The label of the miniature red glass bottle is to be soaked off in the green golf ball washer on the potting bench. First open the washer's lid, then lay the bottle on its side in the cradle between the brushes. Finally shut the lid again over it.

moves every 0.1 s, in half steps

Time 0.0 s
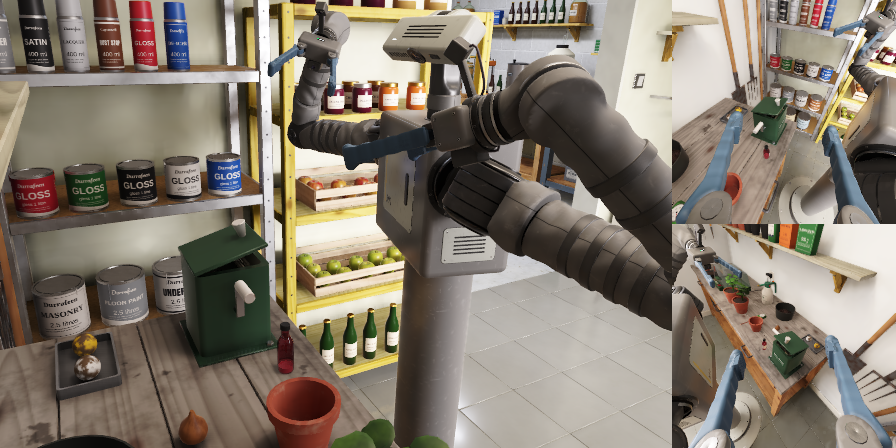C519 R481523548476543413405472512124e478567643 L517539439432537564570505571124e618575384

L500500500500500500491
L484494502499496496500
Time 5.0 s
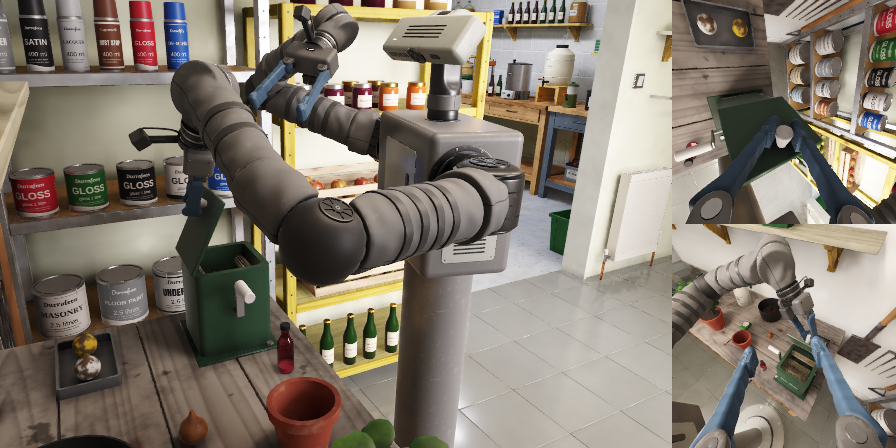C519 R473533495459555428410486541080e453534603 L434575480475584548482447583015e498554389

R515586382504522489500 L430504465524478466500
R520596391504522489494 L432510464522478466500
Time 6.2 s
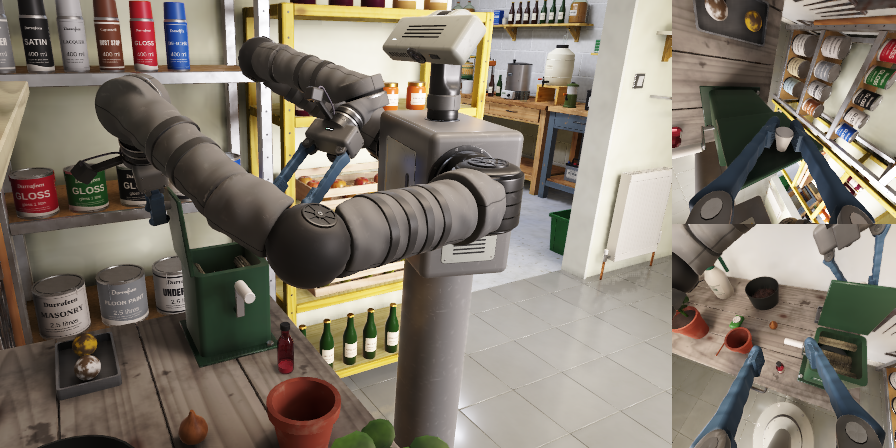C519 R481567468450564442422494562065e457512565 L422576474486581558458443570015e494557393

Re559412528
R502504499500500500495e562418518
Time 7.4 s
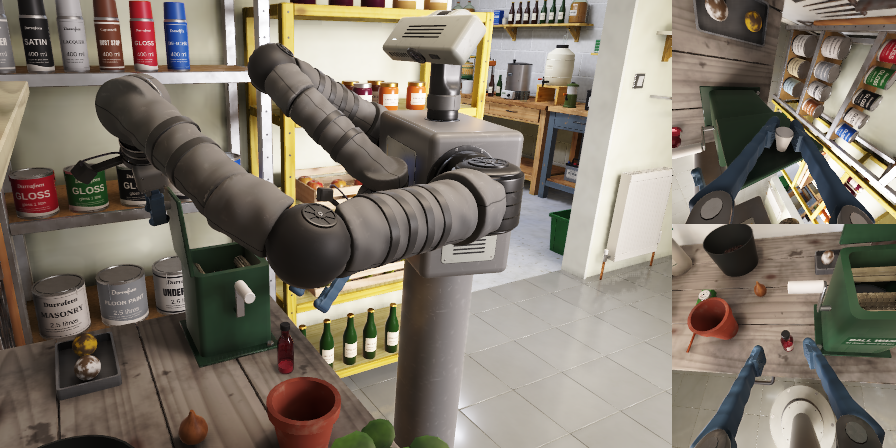C519 R490612461447574460439500580060e468515528 L422576474486581557458443570015e494557393

R494558502504516492500
R497530502504508495500
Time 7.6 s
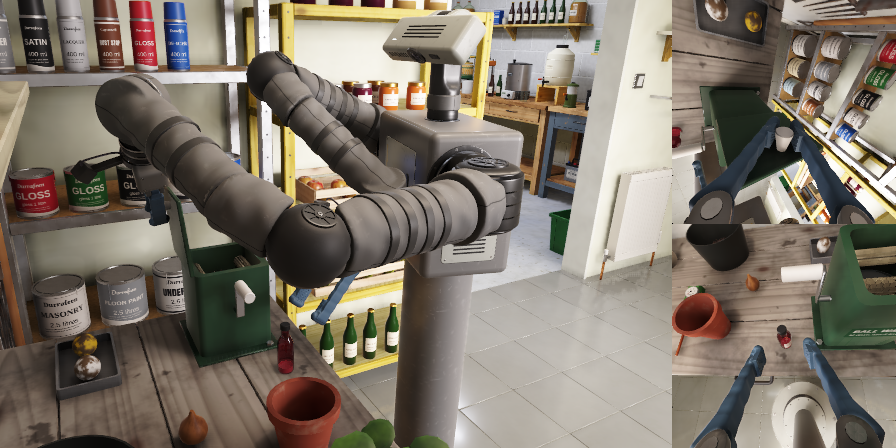C519 R489617461447576463443500582060e468519525 L422576474486581557458443570015e494557393

hold
hold
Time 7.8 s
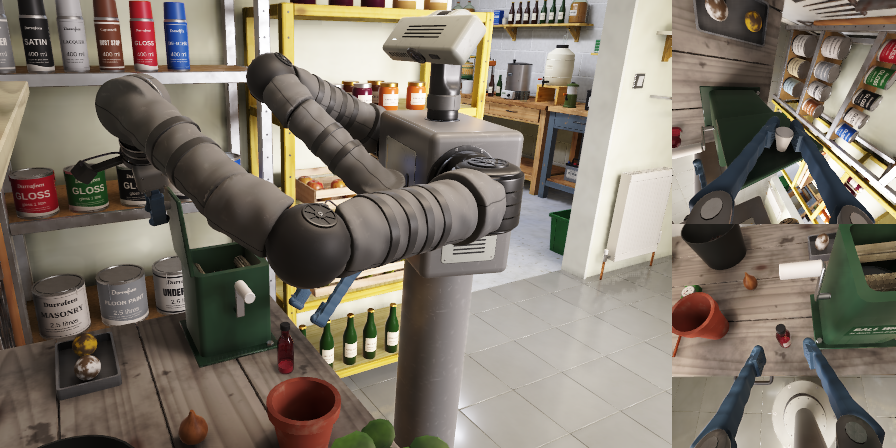C519 R489618462447576464444500583060e468520525 L422576474486581557458443570015e494557393

hold
R487526490
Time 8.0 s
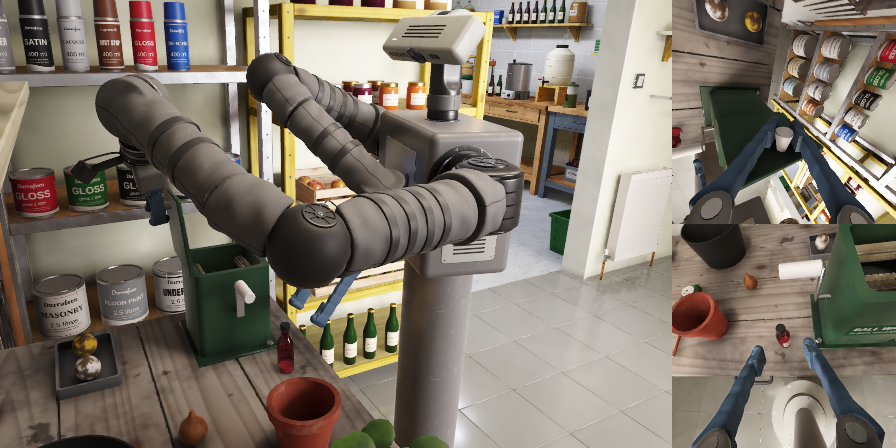C519 R489618462447577464443500583060e468520525 L422576474486581557458443570015e494557393

R474554480
R462576471
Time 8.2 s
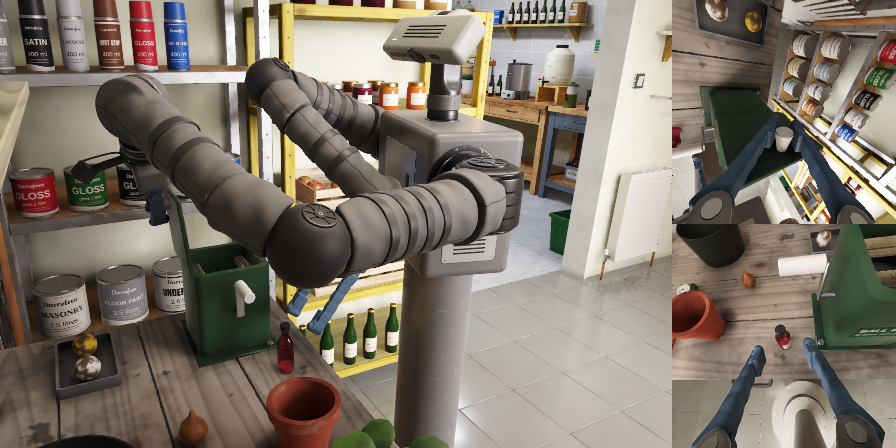C519 R487623460447577464444500583060e467522524 L422576474486581557458443570015e494557393

R458582469
R462572474
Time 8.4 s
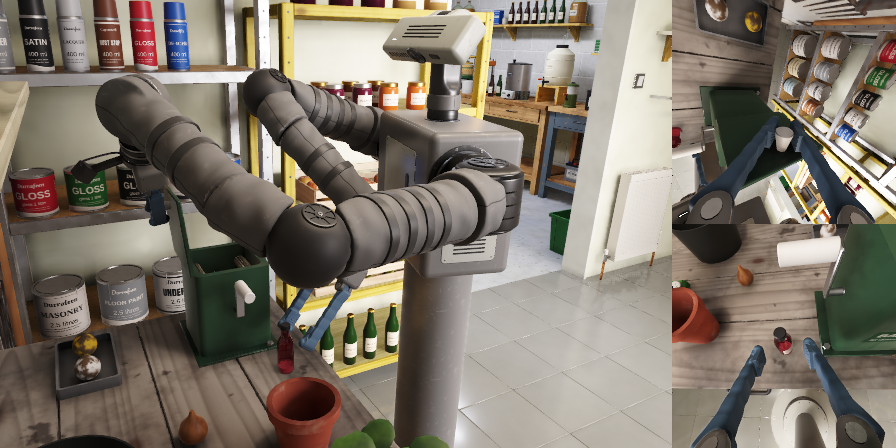C519 R483629457447577464444500583060e466527522 L422576474486581557458443570015e494557393

R469560479
R477546483
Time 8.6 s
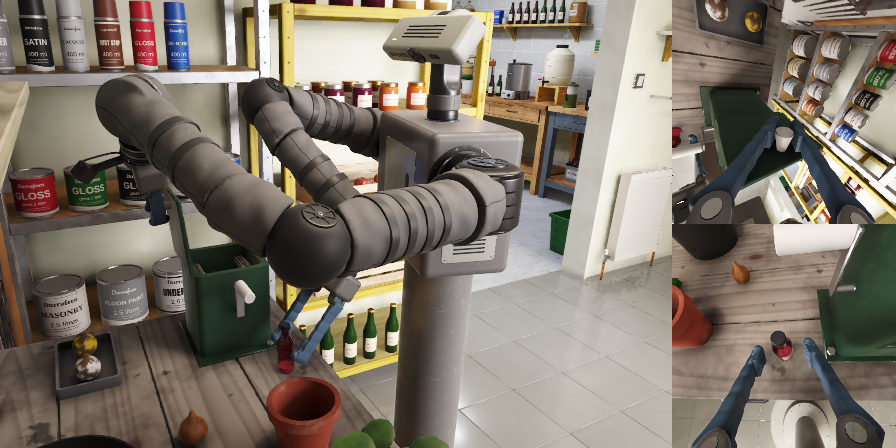C519 R481634456447577464444500583060e465531521 L422576474486581557458443570015e494557393

R483534488
R490522493
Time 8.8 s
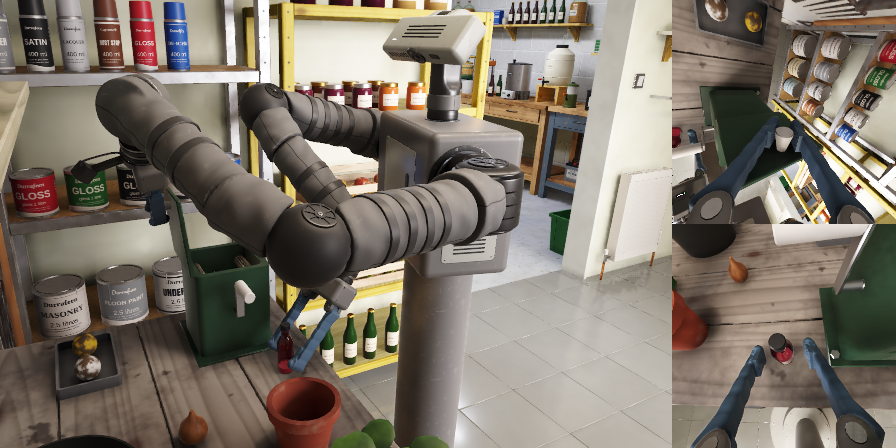C519 R479637455447577464444500583060e465534521 L422576474486581557458443570015e494557393

R495510496
hold
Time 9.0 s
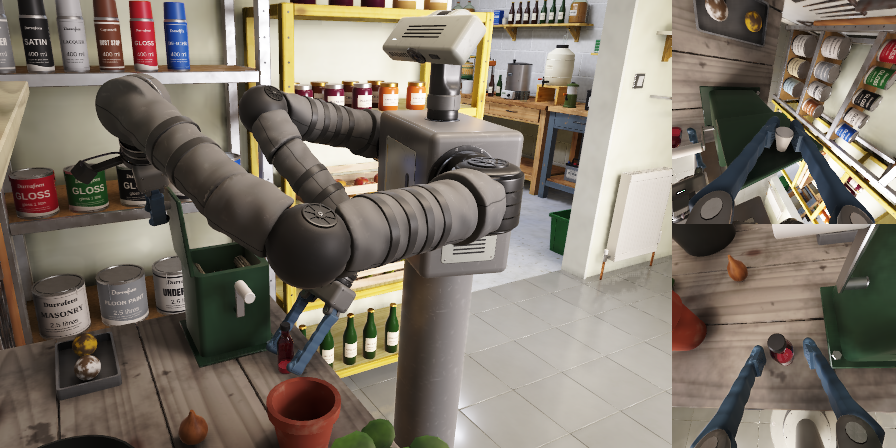C519 R479638454447577464443500582060e464535520 L422576474486581557458443570015e494557393

R499500498500500500462
hold
hold
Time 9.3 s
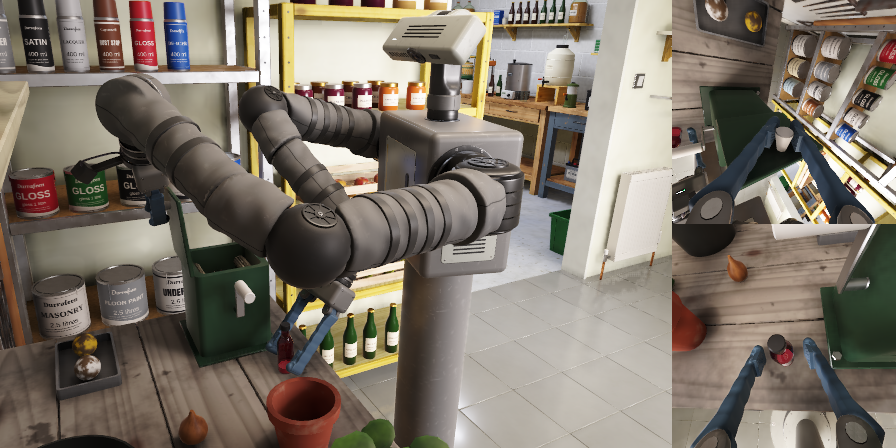C519 R479638454447577464443500582060e464535520 L422576474486581557458443570015e494557393

hold
hold
